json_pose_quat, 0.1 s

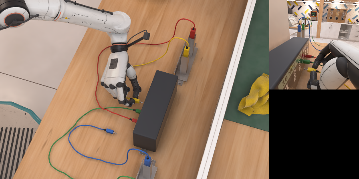R 735 9 841, 41 -45 -79, -42 -86 28, 0, tips 25 51 154, 27 79 157, 9 64 88, -14 62 79, -32 60 72. Base. Camera 803 -784 2305, -4 50 -86, 100 4 -2
{"arm": {"position": [0.735, 0.009, 0.841], "rotation": [0.197, 0.931, -0.171, 0.254], "gripper": 0.000, "thumb": [0.025, 0.051, 0.154], "index": [0.027, 0.079, 0.157], "middle": [0.009, 0.064, 0.088], "ring": [-0.014, 0.062, 0.079], "little": [-0.032, 0.060, 0.072]}, "base": [0.000, 0.000, 0.000]}

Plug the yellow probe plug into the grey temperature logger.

{"arm": {"position": [0.740, 0.008, 0.843], "rotation": [0.196, 0.932, -0.166, 0.255], "thumb": [0.026, 0.060, 0.150], "index": [0.028, 0.069, 0.151], "little": [-0.031, 0.060, 0.071]}}
